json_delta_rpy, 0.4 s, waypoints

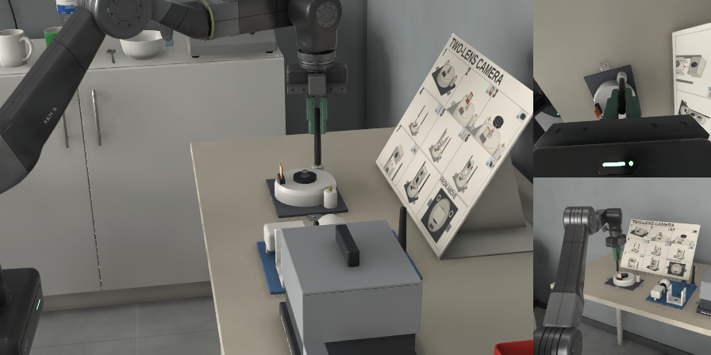R 703 248 116, 0 0 -100, 99 -12 0, 10. Camera 493 -1344 698, 6 92 -39, 100 -8 -3

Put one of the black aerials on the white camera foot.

{"arm": {"position": {"x": 0.2, "y": -0.6, "z": -0.7}, "rotation": {"roll": 0.4, "pitch": 0.4, "yaw": -55.7}, "grip": 0.00}}
